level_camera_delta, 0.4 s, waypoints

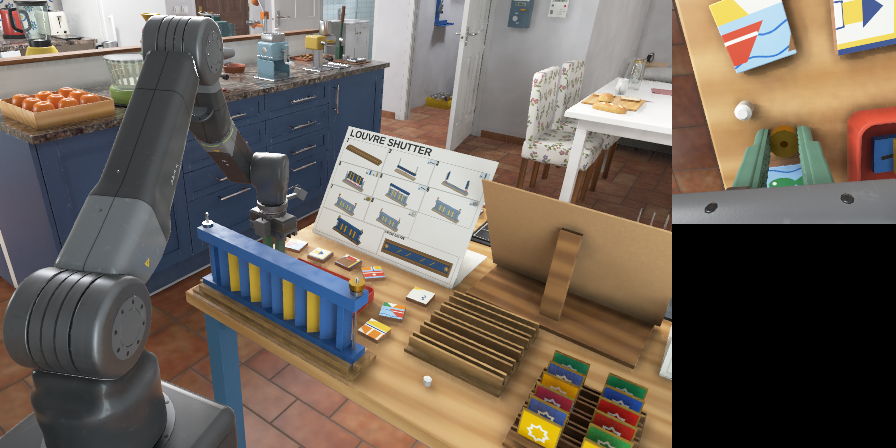R -133 614 1028, 0 100 0, 79 0 -61, 24. Base. Camera 1429, 1 45 89, 100 -3 0

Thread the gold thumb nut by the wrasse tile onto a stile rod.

R498471499500498500476 B500500500
